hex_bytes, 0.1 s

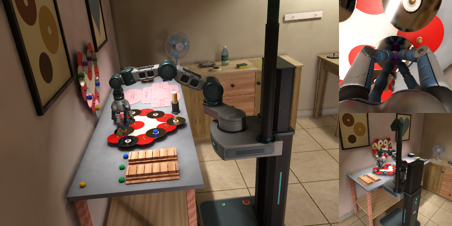R -331 721 1491, 0 100 -1, -98 0 22, 21, tips 0 -19 157, 21 0 157, 0 20 157, -19 0 157. Base. Camera 793, -4 41 91, 100 9 0

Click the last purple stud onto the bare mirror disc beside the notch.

7DB81E829800800800F60800800800800800800800800800800800800800800800
